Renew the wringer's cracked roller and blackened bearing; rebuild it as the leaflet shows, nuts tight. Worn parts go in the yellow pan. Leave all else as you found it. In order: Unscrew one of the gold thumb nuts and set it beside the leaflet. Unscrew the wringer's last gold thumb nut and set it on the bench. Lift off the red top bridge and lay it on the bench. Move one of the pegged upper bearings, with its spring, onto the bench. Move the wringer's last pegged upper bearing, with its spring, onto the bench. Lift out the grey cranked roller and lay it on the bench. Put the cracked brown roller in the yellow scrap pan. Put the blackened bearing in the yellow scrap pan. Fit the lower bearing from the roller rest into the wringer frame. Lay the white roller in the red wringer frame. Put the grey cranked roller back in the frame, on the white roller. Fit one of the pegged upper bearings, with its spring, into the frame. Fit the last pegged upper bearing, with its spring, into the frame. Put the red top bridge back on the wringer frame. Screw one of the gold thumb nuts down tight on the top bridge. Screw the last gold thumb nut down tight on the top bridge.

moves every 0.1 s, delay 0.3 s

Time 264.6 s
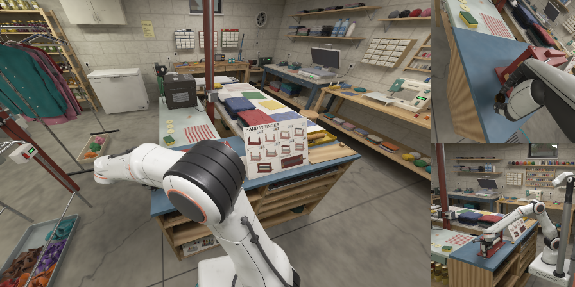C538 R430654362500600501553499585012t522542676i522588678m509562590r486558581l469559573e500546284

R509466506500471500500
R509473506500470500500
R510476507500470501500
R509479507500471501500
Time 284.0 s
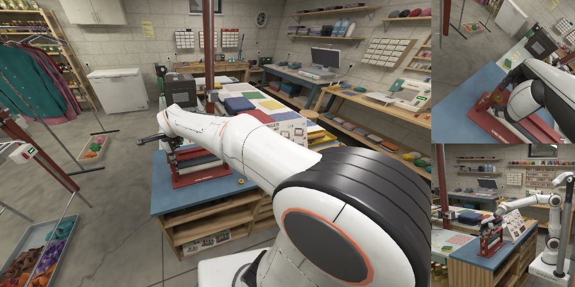C538 R450619376499600502454497589023t522536676i529599678m501560603r484557594l469556584e533536268

hold
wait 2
R503500500
R504502501t500502500i497500499m500502502
Rt500504500i497498499
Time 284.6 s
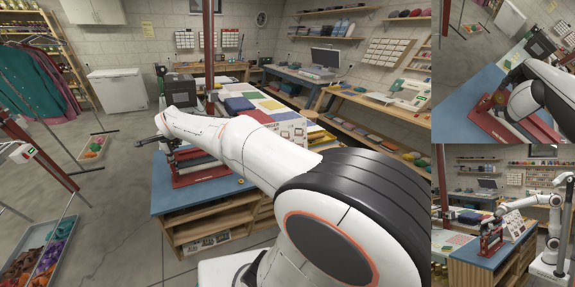C538 R449619376499600504454496589024t522536676i530600679m501560603r484557594l469556584e533536268

Ri497498499
Rt500503500i498499500
Rt500503500
hold
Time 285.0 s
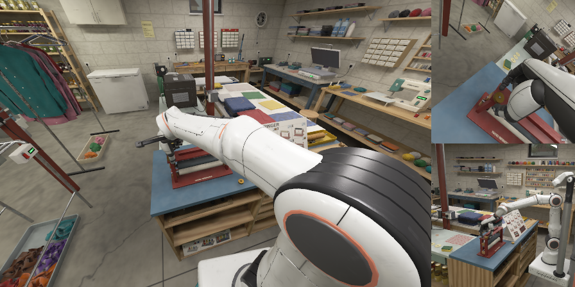C538 R449620376499600504454496589021t522539676i529601678m501561604r484557594l469556584e533536268

Rt499503500i498503499
Rt500502499i499499499r500500499
Rt501511497i500489498m500501498r500500496l501500498
Rt502522493i501477495m500500496l501501496
Rt503528491i502472493m500499495r500500496
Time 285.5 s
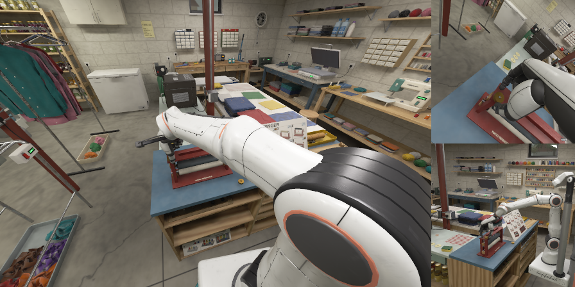C538 R449620376499600504454496589020t521541677i528604678m501561604r484557594l469556584e533536268

Ri501481494m500499495r500501496l501501496
Rt504526491i499482494m501500495r501501496
Rt504527491i497483495m503500495r501501496l501501497
Ri496482494m503500496r500501496l501501497
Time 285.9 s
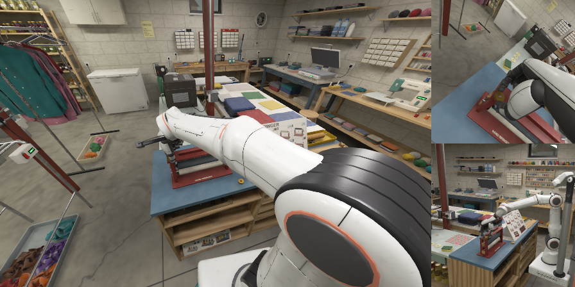C538 R450620376499600504454496589008t521546675i532590676m501560599r485557589l469557580e533536268

Rm503501496r500501496l500501497
Ri497481494m502501497r500501496l500501497
Rt504520494i499485496m501501499
Rt502507498i501495499m498499501r500500501l500500501
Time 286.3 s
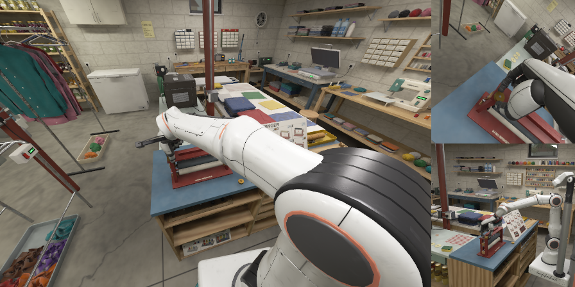C538 R449620376499600504454496589008t520546675i529591676m505560593r486558584l469558576e533536268

Rt501500500i502500500m497499502r500499503
Rt501499500i502501500
Rt500499500i501502500m500500501
Ri500503500
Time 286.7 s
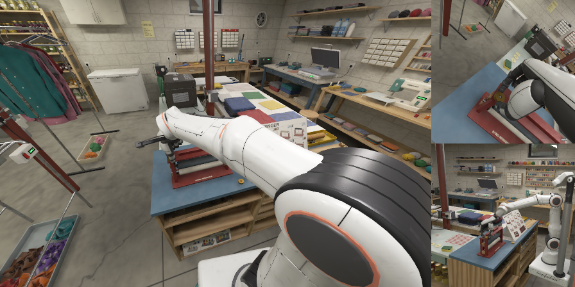C538 R449620376499600504453496588010t520545676i529591677m505561592r486559582l469559574e533536268

Rt500500499i500502500
Ri500499500
Ri500497499
R500497499i499496500
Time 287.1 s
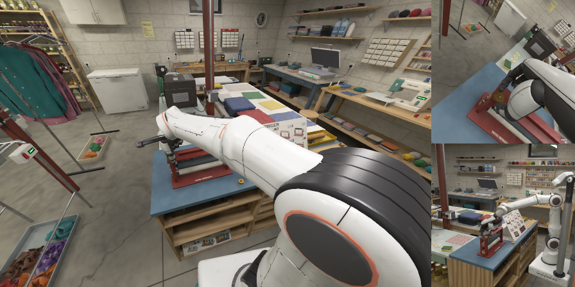C538 R449620376499600504454496589014t520542676i530594677m504561593r486558584l469559575e533536268

R499495498i499496500
R499495498t500501500
hold
Rt500502500i500499499
hold
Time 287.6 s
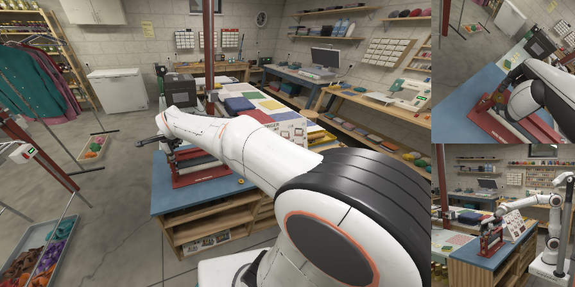C538 R449619376499600504454496589013t520542675i529591677m504561593r486558584l469559575e533536268

hold
hold
R501500500
Ri499499500
hold
R501500500
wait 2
R501503500
R501505501t503503500i495505501m504501512r500499509l501497509
R501505501t503514497i495495499m505501509r500500506l502497506
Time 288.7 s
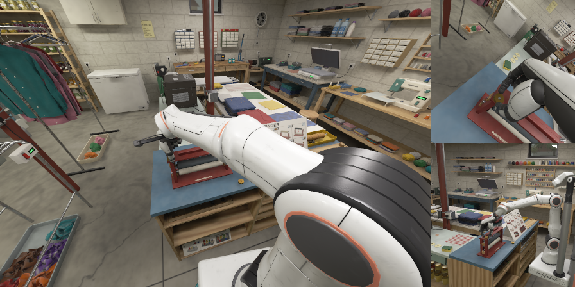C538 R449618376499600504454496589011t519542676i528589676m504561593r486558584l469559575e533536268

Rt504525493i498482495m503502501r500501500l501499501
Rt504529491i502478493m501500495r500500496
Rt505530490i503477492m500500496r500501496l501501497
Ri503477492m500500496r500501496l501501497
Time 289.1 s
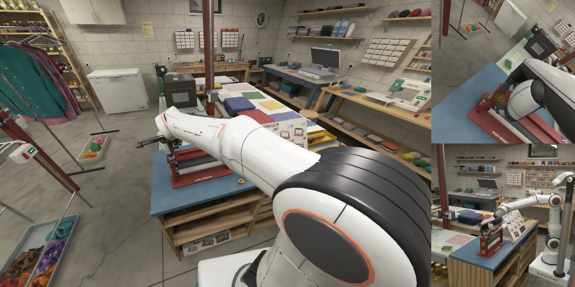C538 R449620376499600504454496589012t520543676i523590676m509561602r486557590l470556582e533536268

Rm500500496r500501496l501501497
Rm500500496r500501496l500501497
Rm500501496r500501496l500501497
R500499500500501500500
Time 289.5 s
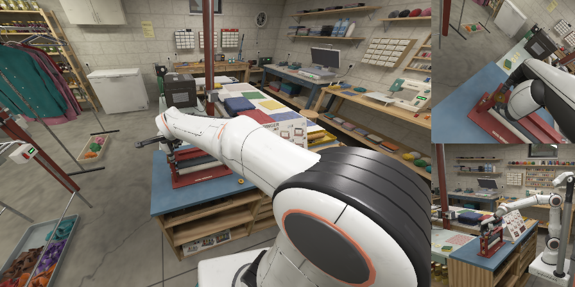C538 R449620376499600504454496589011t519544676i522590676m509562595r486558585l470557577e533536268

R500499500500506500500m500501497r499502498l500501498
R500500500500512500500
R499500500500517500500
R499499500501520500500
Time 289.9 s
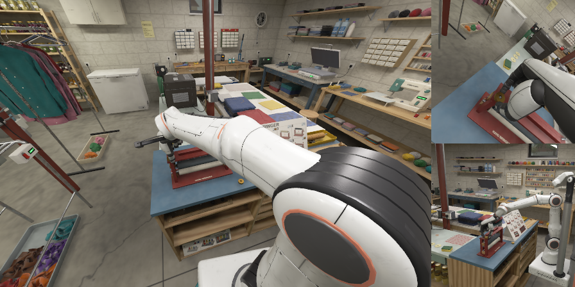C538 R449620376499600504455496589011t519545675i522590676m509563591r486559581l469558573e533536268

R499499500501519500500
R499499500501515500500
R500499501501508500500
hold
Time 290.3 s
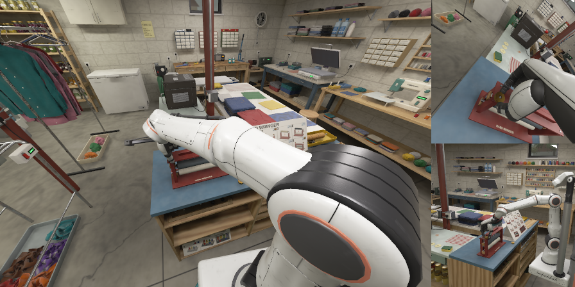C538 R449620376499600504480496598010t515545675i523589676m509563589r486561580l469559572e532536269

R500499501500501499500
Rt512528491m500501500r500501499
hold
R500499500500502501500
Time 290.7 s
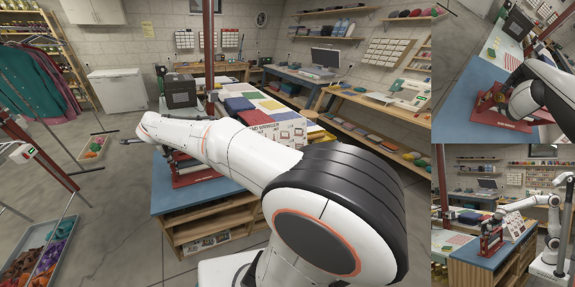C538 R449620376500600505490495599009t514545675i523588676m509563589r486561580l469559572e530536270

R500499500500507501500
R499499500500513500500
R499499500500516500500
R499499500501516500500
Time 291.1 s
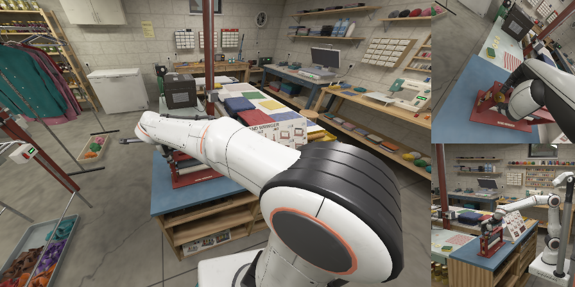C538 R449620376500600504493495600010t515545675i523589676m509564589r486561579l469559572e530536271

R499499500501510499500t514529491
hold
R500499501500501500500
hold
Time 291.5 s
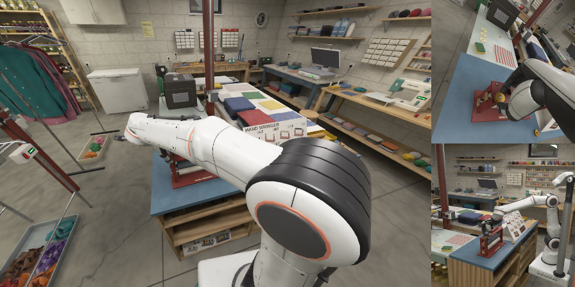C538 R449620376501600505514495599010t513546675i523589676m509564589r486561579l469559572e526537273

hold
R500499500500504500500
R500499500500508500500t516529491
R499499500500510500500
R499499500500510500500
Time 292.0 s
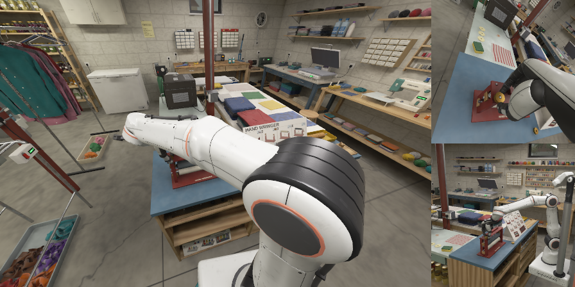C538 R449620376501600505515495599010t514546675i523589676m509564589r486561579l469559572e525537274

hold
hold
Rt517529490
hold
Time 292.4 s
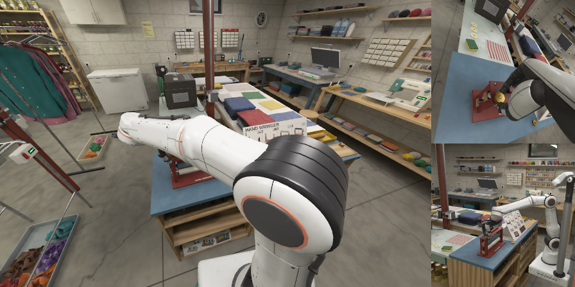C538 R449620376502600505527495596010t514546675i523589676m509564589r486561579l469559572e523537275

Rt514522494i502484495
Rt504507499i500494499
Rt500499500i500501500
Rt500499500i500501500
Rt501499500i500502500
Rt501498500i500502500
Rt502494500i500506500m500499502r500499502l500499502
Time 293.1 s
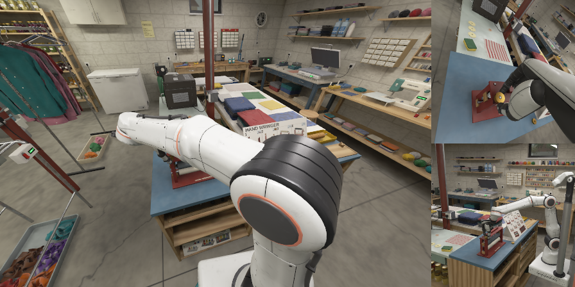C538 R449620376502600504528495596012t513544676i523590677m509564589r486561579l469559572e522538276

Rt505491501i499507501m500499508r500500505
Rt506493501m500497511r500498505l501497507
Ri499501501m500498510r500495506l501499504
Rt503500500m500500503r500497506l502497505
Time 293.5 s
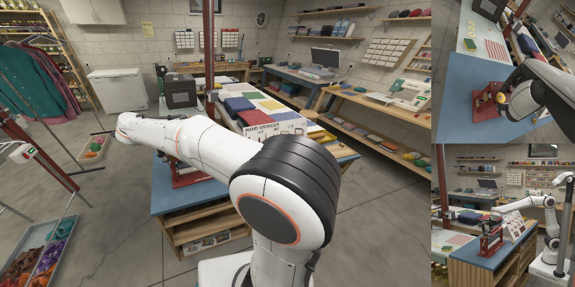C538 R449620376502600505528495596017t514541676i523594677m509564589r486561580l469559573e522538276

Rm500500503r500498505l501498504
Rt501500500i499500500m500500503
Rr500500503l500500502
Rm500501503l500501502
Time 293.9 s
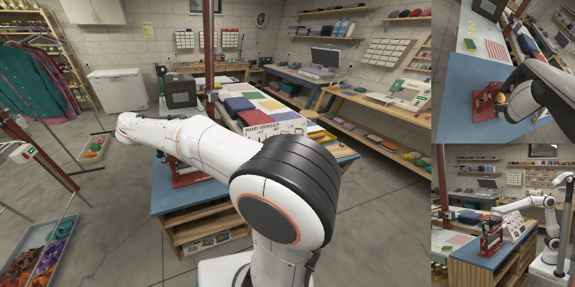C538 R449620376502600505528495596025t520534677i522599678m509561601r486556588l470556579e522538276

R502496500r500501502
R502482500l500501502
R502468499500498501500t500498500i500502500r500501501
R509463496500488500500
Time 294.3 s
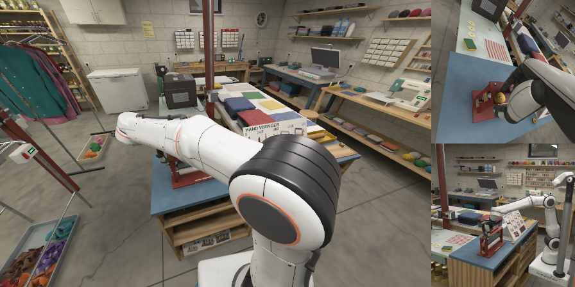C538 R449620376502600505528495596025t521534677i521599678m509561605r486556593l470555583e522538276

R518470492499479500500
R531488486499475500500
R542507481500474500500
R546518479500476501500
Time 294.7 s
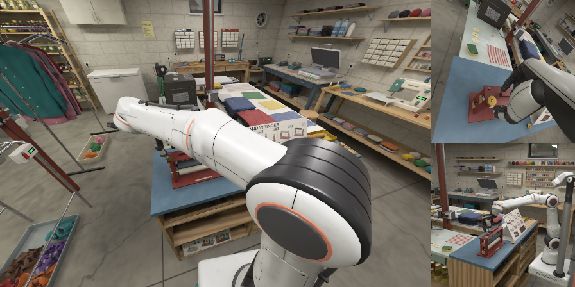C538 R451607375502600505516495599027t521533677i521601678m509562605r486557594l469556585e526537273

R546521480499478501500
R541521483499481500500
R534517486499484500500
R530514488499486500500
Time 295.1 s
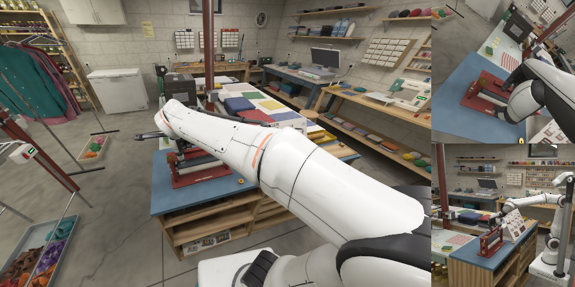C538 R468611367500600504478497598028t521532677i521601678m509562605r486557594l469556585e543536256

R528514489499487500500
R528515490499487500500
R529516493499486499500
R529516495499486499500
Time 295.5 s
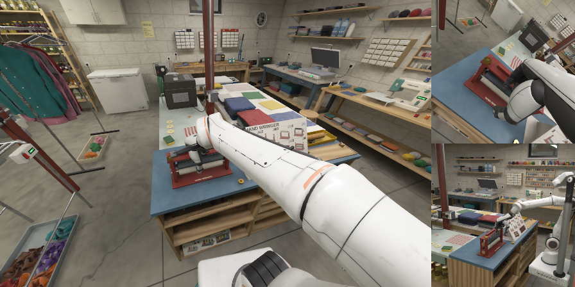C538 R483619361499600503455497589028t521532677i521601678m509562605r486557594l469556585e548540242

R528516496499486500500
R528516498499486500500
R528517502499485499500
R527518504499485499500
